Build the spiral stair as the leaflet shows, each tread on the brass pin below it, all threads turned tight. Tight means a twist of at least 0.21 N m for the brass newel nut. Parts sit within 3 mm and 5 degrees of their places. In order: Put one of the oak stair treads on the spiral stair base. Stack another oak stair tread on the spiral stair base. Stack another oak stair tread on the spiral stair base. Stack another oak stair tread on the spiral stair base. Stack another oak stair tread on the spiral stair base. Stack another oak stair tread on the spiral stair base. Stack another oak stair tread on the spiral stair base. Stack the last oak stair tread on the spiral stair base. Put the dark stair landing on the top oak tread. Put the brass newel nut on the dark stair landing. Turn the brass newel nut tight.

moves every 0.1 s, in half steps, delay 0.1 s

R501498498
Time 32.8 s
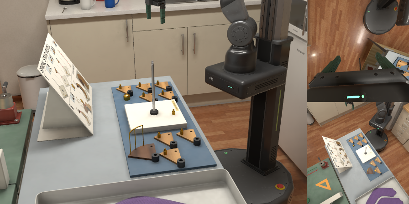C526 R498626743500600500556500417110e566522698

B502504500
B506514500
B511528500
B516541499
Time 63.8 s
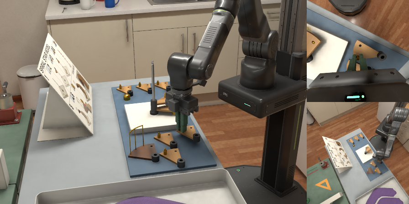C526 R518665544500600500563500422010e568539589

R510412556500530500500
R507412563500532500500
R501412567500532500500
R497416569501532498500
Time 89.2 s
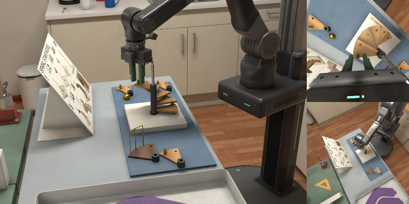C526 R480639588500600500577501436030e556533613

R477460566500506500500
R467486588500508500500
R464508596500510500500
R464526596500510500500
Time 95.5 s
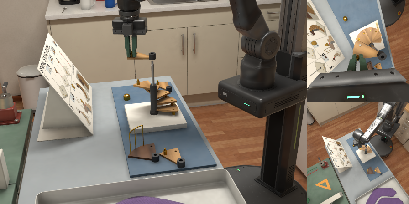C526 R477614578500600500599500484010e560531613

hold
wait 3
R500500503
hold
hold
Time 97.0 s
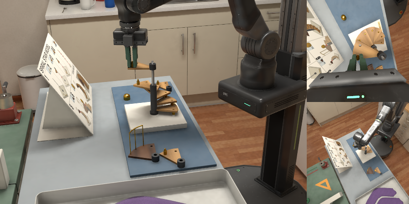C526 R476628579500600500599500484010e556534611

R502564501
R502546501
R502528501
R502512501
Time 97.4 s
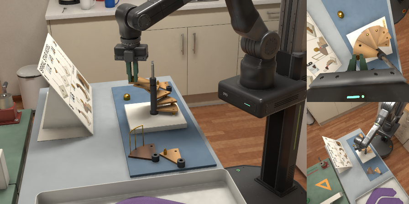C526 R476638579500600500599500484010e553536609

hold
hold
R502500501502500501520
hold
hold
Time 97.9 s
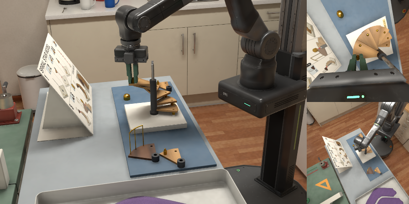C526 R476639579500600500599500484010e553537609

hold
hold
hold
hold
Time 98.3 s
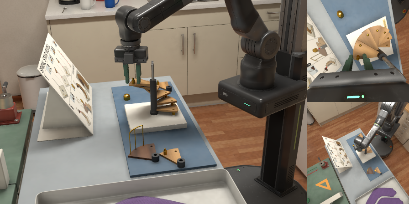C526 R476639579500600500599500484030e553537609

hold
R502472501
R504448495500504500500
R516448467499516502500
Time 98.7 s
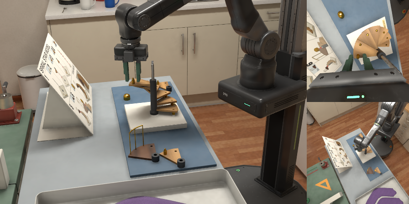C526 R476634579500600500599500483030e555535610

R529466434500528500500
R536488411500534500500
R538508405500536500500
R539522404500538500500
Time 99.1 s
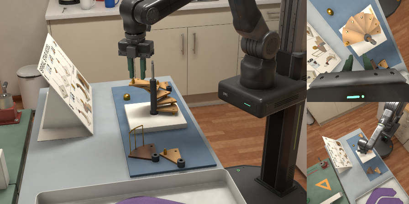C526 R483630562500600500592500461030e558536603

R540532407500538500500
R537540410498538499500
R537546413497536500500
R536550414499536502500
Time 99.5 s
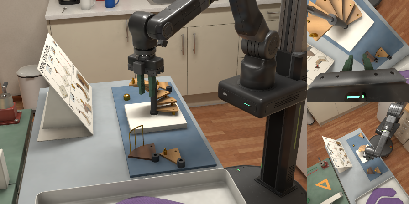C526 R491639542500600500577500437030e559541592

R535552416500536500500
R531558420498524499500
R530562425497510500500
R530564432
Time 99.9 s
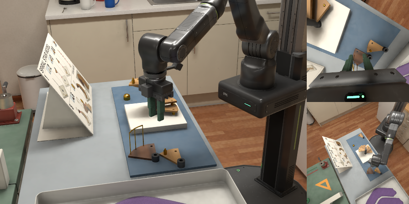C526 R498652524500600500565500424030e559550579

R527560440
R517552458
R511540473
R506522489
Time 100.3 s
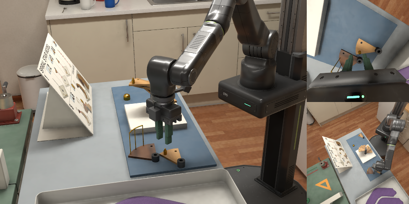C526 R502663514500600500565500424030e559558571

hold
R500498503500502500500
hold
R500498503500500500500
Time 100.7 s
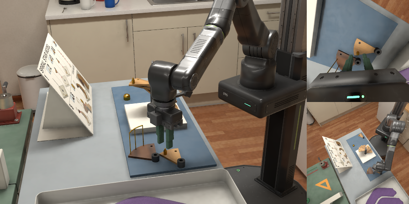C526 R503664513500600500564500423030e559558570

R500500503
R500518503
R502534501
R502538501
R502530501
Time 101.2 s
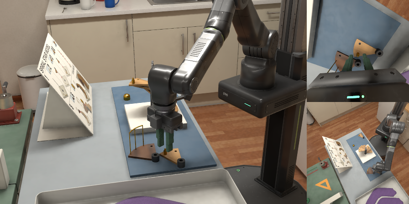C526 R503669513500600500564500423030e558561569

R500516503
hold
hold
R500498503
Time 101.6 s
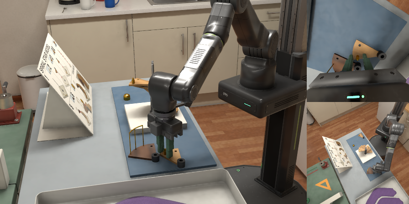C526 R503673513500600500564500423030e557562568

hold
hold
R500498503
R499498504
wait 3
R502498501500502500470
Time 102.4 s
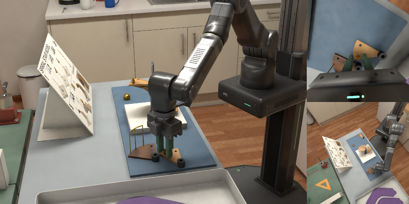C526 R502673513500600500564500423030e557562568

hold
hold
R500498503
hold
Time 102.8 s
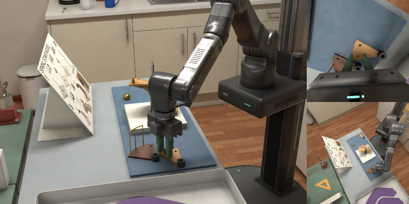C526 R502673513500600500564500423013e557562568

hold
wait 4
R500472503498498499500
R498442506498494499500
R493418522500480500500
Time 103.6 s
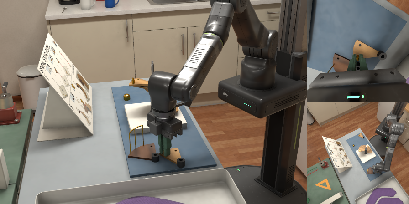C526 R502669513500600500565500424010e558559570

R486412537500466500500
R480408552500458500500
R475410562500454500500
R474414566500454500500
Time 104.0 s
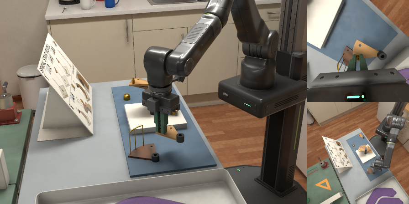C526 R499650522500600500582500443010e560549580

R472416569500454500500
R469420572502454501500
R470422575502454501500
R468426577501454498500
